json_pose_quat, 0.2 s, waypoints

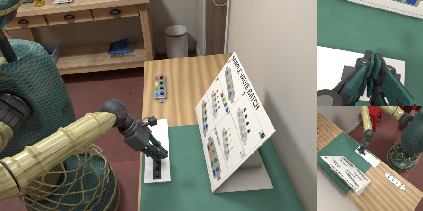R 678 -257 50, 53 3 -85, 6 -100 0, 2. Base. Camera 839 -838 766, -18 75 -64, 98 15 -10
{"arm": {"position": [0.678, -0.257, 0.050], "rotation": [0.008, -0.960, -0.030, -0.278], "gripper": 0.002}, "base": [0.000, 0.000, 0.000]}

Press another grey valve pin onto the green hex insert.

{"arm": {"gripper": 0.000}}
